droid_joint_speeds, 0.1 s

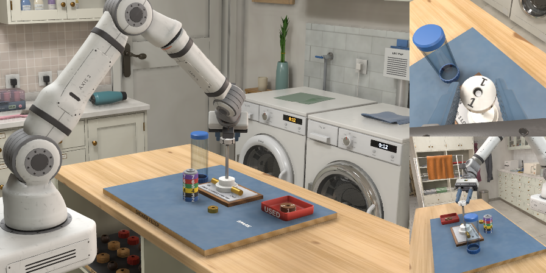R joints 13 33 103 75 43 63, 698 -2 202, 53 55 -64, 71 -70 -1, 44. Torso joints 575. Camera -637 -1317 683, 66 70 -25, 73 -69 1

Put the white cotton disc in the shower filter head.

[0.00, 0.21, 0.03, 0.25, -0.06, -0.34, 0.70, 0.000]
